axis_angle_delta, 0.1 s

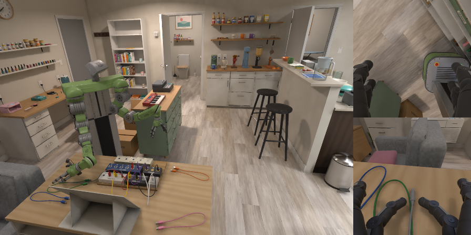R 417 -453 845, -54 -70 -47, -79 61 0, 126, tips 18 -83 142, 18 82 143, -18 18 146, -18 -18 147. L 363 385 853, 0 0 -100, 0 -100 0, 126, tips 18 74 147, 18 -74 147, -18 -74 147, -18 74 147. Base. Camera 1777 -420 1775, -73 53 -43, 60 80 -4

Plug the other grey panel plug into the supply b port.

right position: -1.2 -1.6 -1.6; rotation: -0.02 0.03 -1.00 1.8; thumb: 0.0 0.0 0.0; index: 0.0 0.0 0.0; middle: 0.0 0.0 0.0; ring: 0.0 0.0 0.0
left position: 0.0 0.0 0.0
